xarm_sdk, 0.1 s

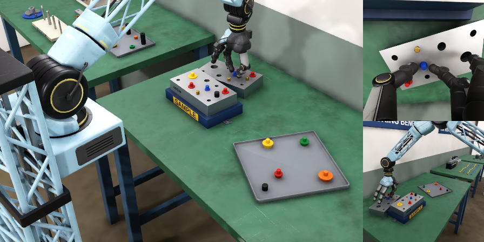R 842 114 72, 2 8 -100, 17 98 8, 23, tips 0 -24 176, 30 104 171, 0 22 178, -30 103 172. Camera -397 -1076 1040, 51 64 -57, 75 -66 -6
arm.set_servo_cartesian([841.7, 114.0, 71.8, 175.5, 0.1, 170.0])
arm.set_gripper_position(127)
arm.move_thumb(0.0, -23.8, 175.9)
arm.move_index(30.3, 104.1, 171.5)
arm.move_middle(0.0, 22.3, 177.8)
arm.move_ring(-30.3, 102.7, 172.1)

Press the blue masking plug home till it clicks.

arm.set_servo_cartesian([843.3, 122.6, 83.9, 177.4, 0.1, 170.0])
arm.set_gripper_position(201)
arm.move_thumb(0.0, -31.0, 176.2)
arm.move_index(30.3, 119.6, 160.9)
arm.move_middle(0.0, 28.9, 178.3)
arm.move_ring(-30.3, 120.8, 160.5)
